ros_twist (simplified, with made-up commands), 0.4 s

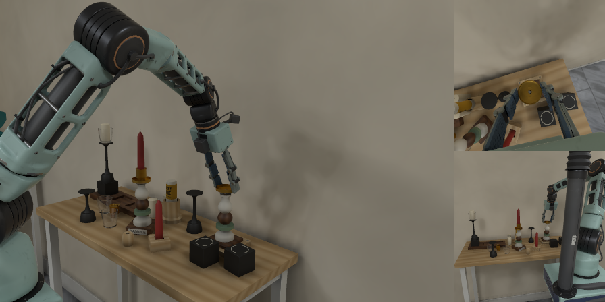R 615 -13 192, 38 -2 -93, -1 -100 1, 56. Base. Camera -158 -708 517, 73 65 -22, 67 -74 3

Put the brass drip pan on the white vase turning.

twist: {linear: {x: 0.000, y: 0.001, z: -0.023}, angular: {x: 0.00, y: 0.00, z: 0.00}}
gripper: {position: 0.047}
cmd_vel: {linear: {x: 0.000, y: 0.000}, angular: {z: 0.000}}
